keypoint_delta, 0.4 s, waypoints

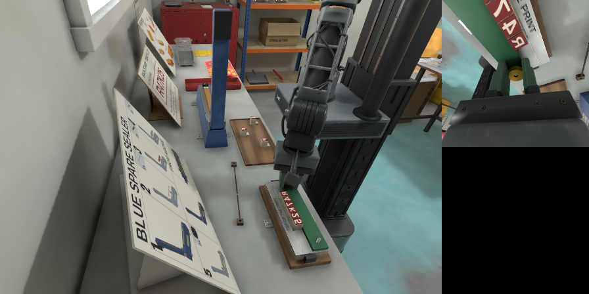R 190 451 457, -1 100 -1, -99 0 16, 23. Base. Camera 511, 2 61 79, 100 -3 0

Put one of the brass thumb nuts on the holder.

R499501500512500499490500503 B501500500
